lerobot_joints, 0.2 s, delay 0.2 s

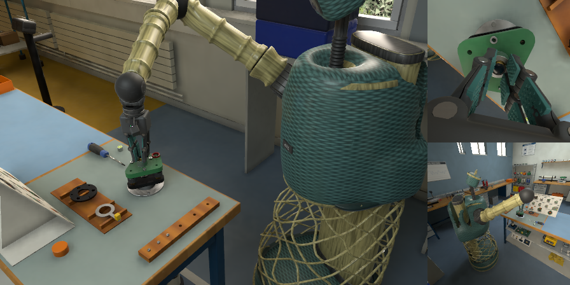R joints 131 35 54 111 -61 -72 -1, 672 -110 129, 0 0 -100, 88 -47 0, 18. Torso joints 509. Base. Camera 791 950 805, -28 -80 -53, -94 35 -3
{"j1.pos": 131.4, "j2.pos": 34.9, "j3.pos": 54.3, "j4.pos": 110.9, "j5.pos": -61.2, "j6.pos": -71.7, "j7.pos": -1.3, "grip.pos": 16, "t1.pos": 509.5, "forward.pos": 0.0, "left.pos": 0.0, "turn_left.pos": 0.0}

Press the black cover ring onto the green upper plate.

{"j1.pos": 131.8, "j2.pos": 34.9, "j3.pos": 54.4, "j4.pos": 110.7, "j5.pos": -60.8, "j6.pos": -72.1, "j7.pos": -1.5, "grip.pos": 29, "t1.pos": 509.7, "forward.pos": 0.0, "left.pos": 0.0, "turn_left.pos": 0.0}
